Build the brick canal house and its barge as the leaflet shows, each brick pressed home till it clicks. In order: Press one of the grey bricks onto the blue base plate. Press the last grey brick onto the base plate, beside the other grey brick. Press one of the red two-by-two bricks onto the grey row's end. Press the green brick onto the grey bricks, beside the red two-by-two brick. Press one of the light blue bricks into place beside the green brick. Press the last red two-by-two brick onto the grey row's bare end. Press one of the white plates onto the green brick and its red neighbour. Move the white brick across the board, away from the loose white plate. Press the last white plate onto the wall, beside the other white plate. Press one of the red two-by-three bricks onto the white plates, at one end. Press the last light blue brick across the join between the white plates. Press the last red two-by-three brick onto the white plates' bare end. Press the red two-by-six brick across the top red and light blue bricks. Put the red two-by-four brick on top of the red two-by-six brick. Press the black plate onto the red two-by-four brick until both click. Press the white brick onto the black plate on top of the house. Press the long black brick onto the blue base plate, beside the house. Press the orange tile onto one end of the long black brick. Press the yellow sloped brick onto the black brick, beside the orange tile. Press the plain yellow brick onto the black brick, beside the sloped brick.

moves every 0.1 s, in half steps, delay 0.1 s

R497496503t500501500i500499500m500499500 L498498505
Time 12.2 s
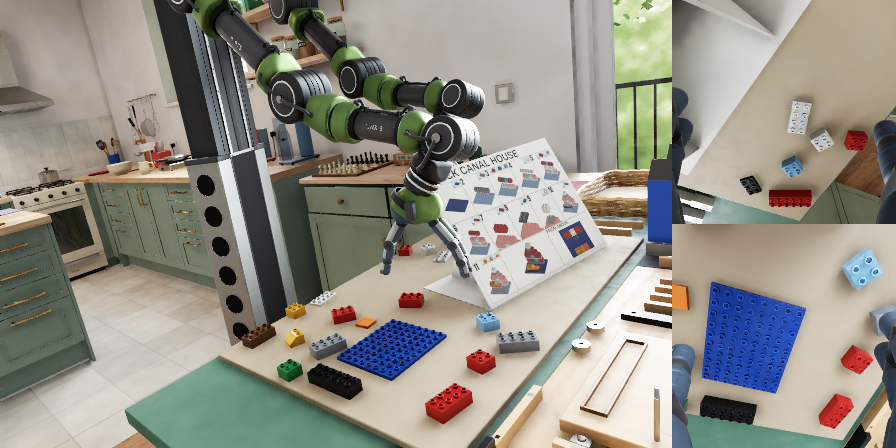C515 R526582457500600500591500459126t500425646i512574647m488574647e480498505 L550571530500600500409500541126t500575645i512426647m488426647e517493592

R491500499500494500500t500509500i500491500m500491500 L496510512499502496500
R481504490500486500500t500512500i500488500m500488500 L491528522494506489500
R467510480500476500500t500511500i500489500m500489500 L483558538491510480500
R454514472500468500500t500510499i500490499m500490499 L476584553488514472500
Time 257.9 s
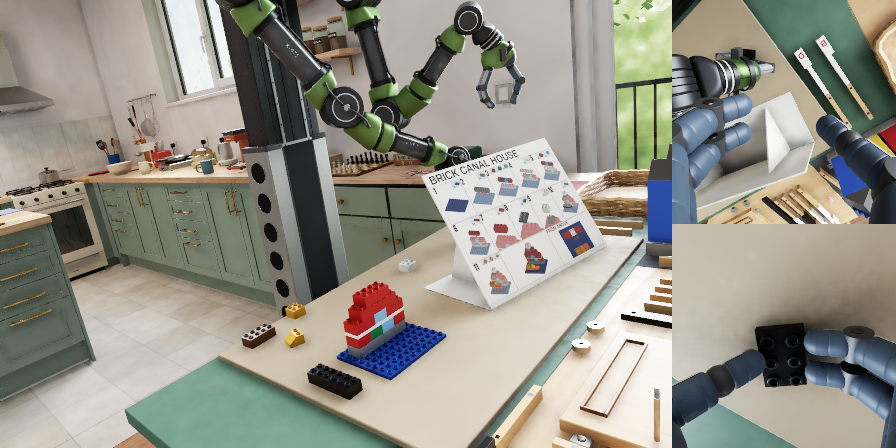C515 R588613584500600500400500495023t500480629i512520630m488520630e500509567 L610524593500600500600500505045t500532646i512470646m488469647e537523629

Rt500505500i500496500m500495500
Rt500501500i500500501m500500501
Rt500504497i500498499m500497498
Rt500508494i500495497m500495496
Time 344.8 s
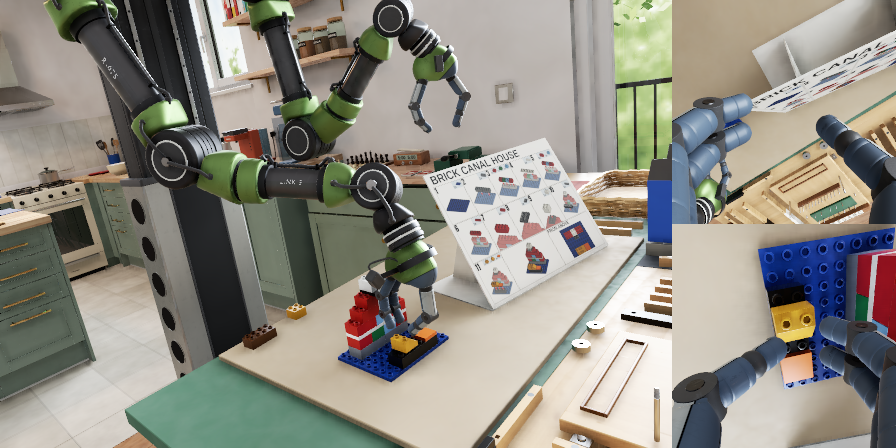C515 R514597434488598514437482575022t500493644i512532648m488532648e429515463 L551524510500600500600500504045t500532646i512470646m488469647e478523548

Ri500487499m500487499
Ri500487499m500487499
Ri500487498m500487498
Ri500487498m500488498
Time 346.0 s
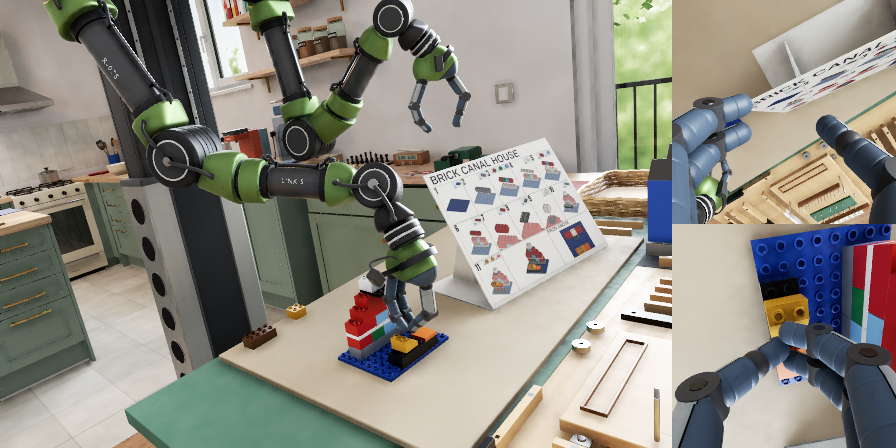C515 R515597436488598514437482575000t500496643i512505645m488505645e430515464 L551524510500600500600500504045t500532646i512470646m488469647e478523548

R499504509t500514493i500488495m500488495
R499510503t500507497i500494498m500494498
R498514501t500500501i500499500m500499500
R498520501t500497502i500502501m500502501
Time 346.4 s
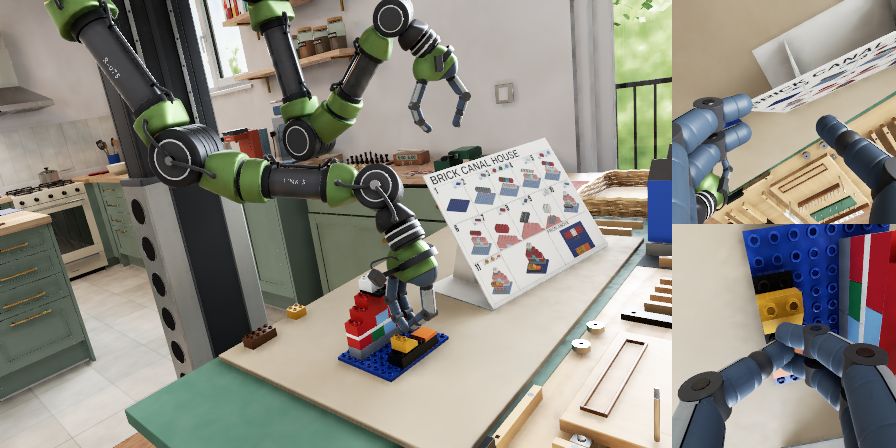C515 R515599438488598514437482576000t500498643i512503645m488503645e430515464 L551524510500600500600500504045t500532646i512470646m488469647e478523548

R498522501t500498501
R496522501
R492526501
R489524500
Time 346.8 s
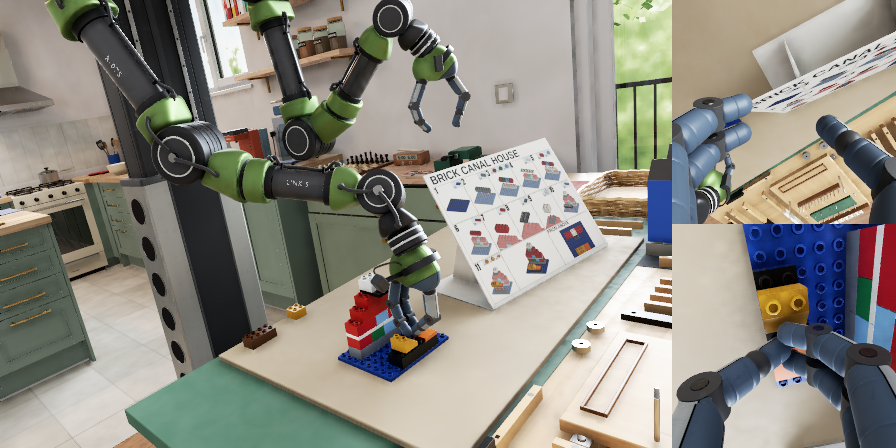C515 R516601438489598514437482576000t500496644i512504644m488505646e432514464 L551524511500600500600500504045t500532646i512470646m488469647e478523548

hold
R485510495
R485498495
R487484492
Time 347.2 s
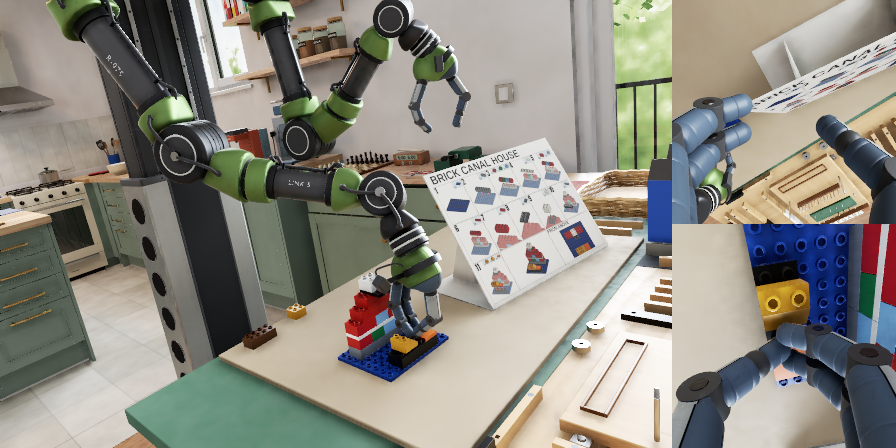C515 R516601439489598514437482576000t500496644i512504644m488505646e433514464 L551524511500600500600500504045t500532646i512470646m488469647e479523548

R490472495
R497470499m500499500
hold
hold
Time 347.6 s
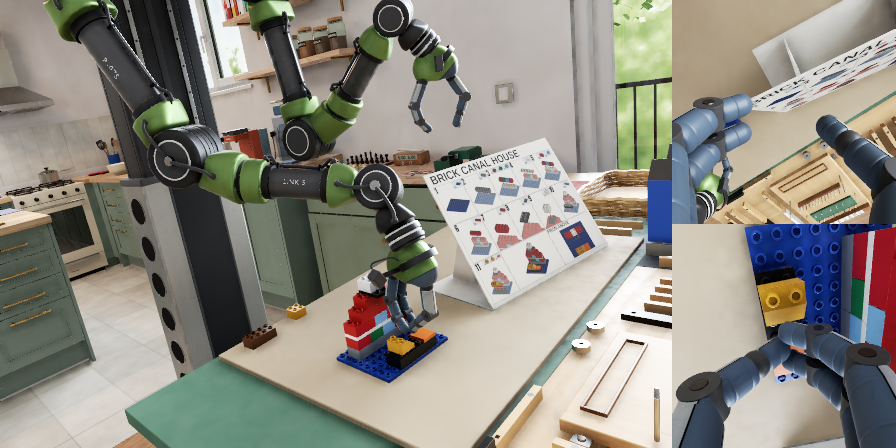C515 R515598437488598514437482576000t500496644i512505646m488505646e430515464 L551524510500600500600500504045t500532646i512470646m488469647e479523547

hold
Ri500499500
hold
Rt500501500
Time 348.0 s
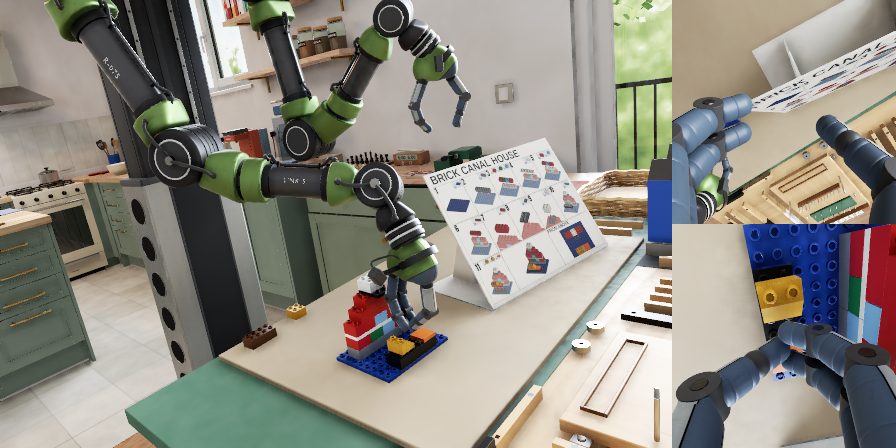C515 R515598438488598514437482575000t500496644i512505646m488504646e430515464 L551524510500600500600500504045t500532646i512470646m488469647e478523547

R499492498t500499500i500501500m500501499
R501480496t500491501i500508501m500508500
R506470492t500483502i500515501m500515501
R507464491t500482501i500517501m500517501
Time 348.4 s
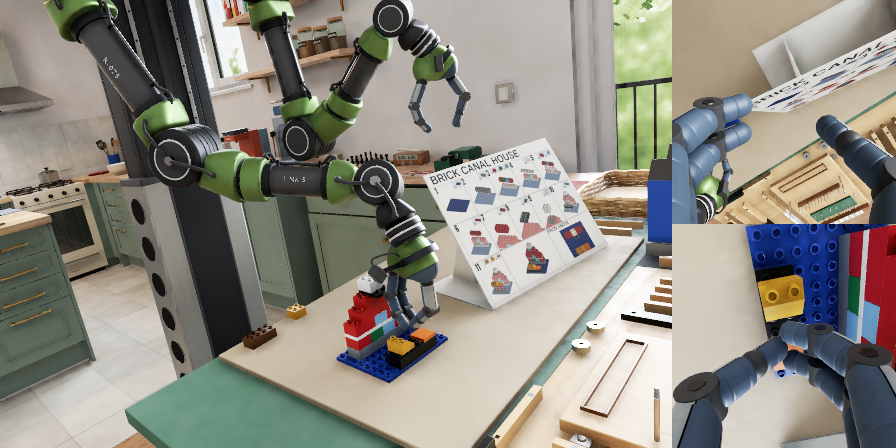C515 R515596437488598514437482575000t500491645i512508646m488508646e430515464 L551524510500600500600500504045t500532646i512470646m488469647e478523548

R507470491
R502480495
hold
hold
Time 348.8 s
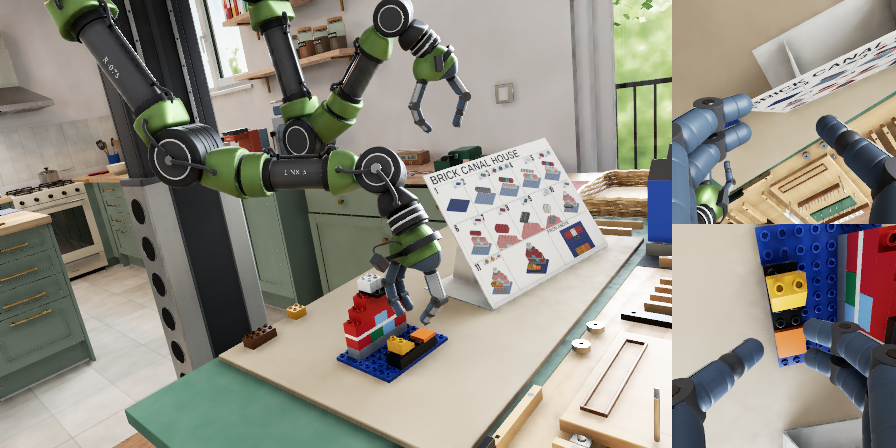C515 R517591436488598514437482575029t500476645i512522647m488522647e430515464 L551524510500600500600500504045t500532646i512470646m488469647e478523548

hold
Rt500504500i500495500m500496500
Ri500494500m500495500
Rt500504500i500494500m500495500
Rt500504500i500494500m500495500
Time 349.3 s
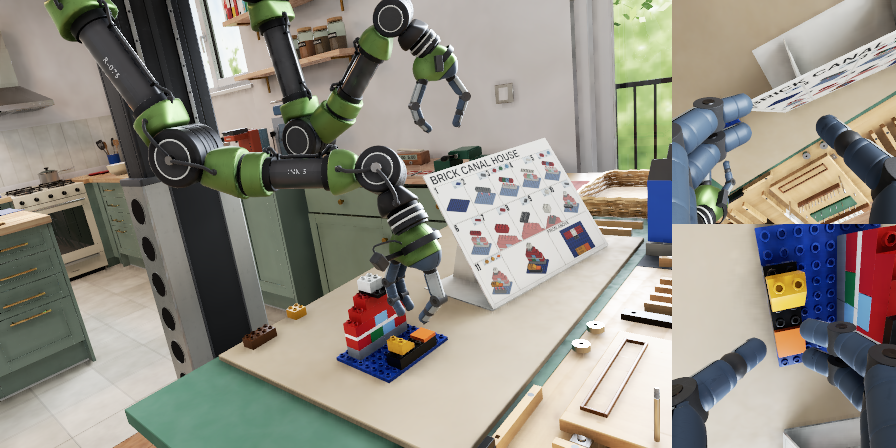C515 R517591436488598514437482575023t500479645i512519647m488519647e430515464 L551524510500600500600500504045t500532646i512470646m488469647e478523548

Rt500504500i500494500m500495500
Rt500504500i500494500m500495500
Rt500504500i500494499m500495500
Rt500504500i500494499m500495500
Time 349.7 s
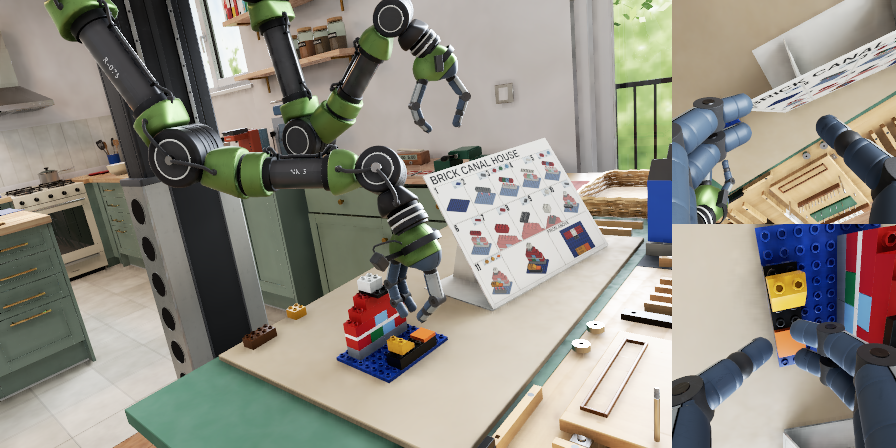C515 R517591436488598514437482575013t500484645i512512647m488514647e430515464 L551524510500600500600500504045t500532646i512470646m488469647e478523548

Rt500504500i500494500m500495500
Rt500504500i500495500m500495500
Rt500504500i500496500m500494500
Rt500504500m500495500
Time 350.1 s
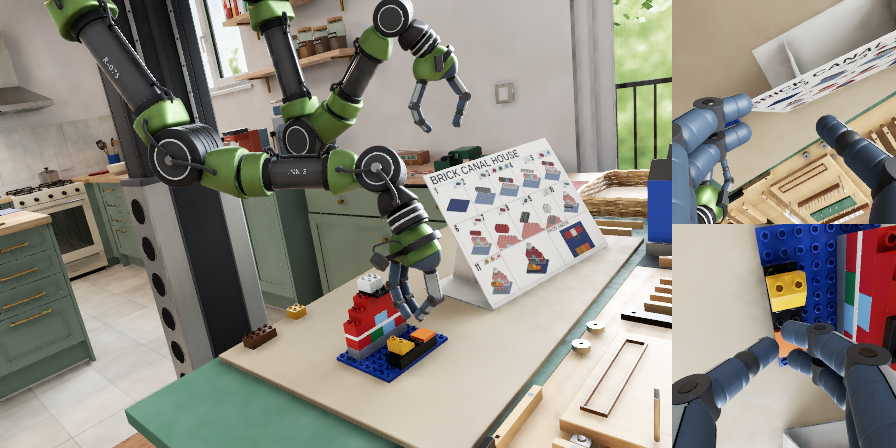C515 R517591436488598514437482575002t500488645i512506647m488508647e430515464 L551524510500600500600500504045t500532646i512470646m488469647e478523548

R496504501t500505500
R489524506t500505500
R481546511t500503499i500497499m500496499
R482550510t500510495i500491496m500491496
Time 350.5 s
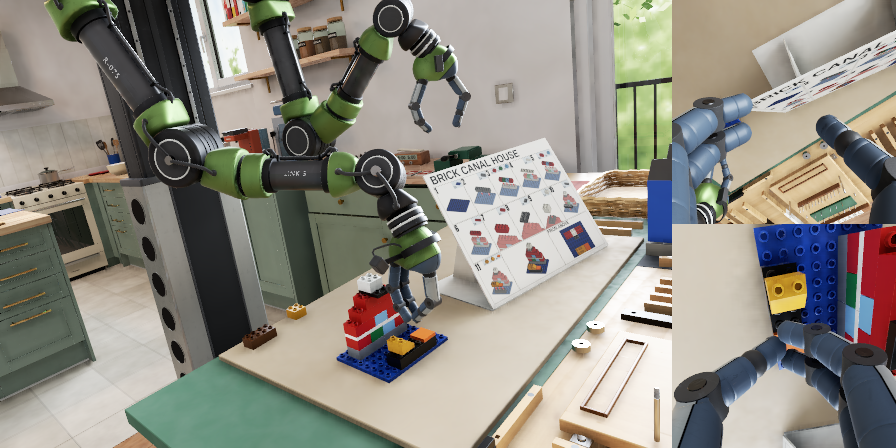C515 R516594436488598514437482576000t500493645i512504647m488505647e430515464 L551524510500600500600500504045t500532646i512470646m488469647e478523548

R487538507t500515491i500486493m500486493
R494530502t500512494i500490495m500490495
R496528501t500505498i500496498m500496498
R496530501t500499501i500500501m500501500
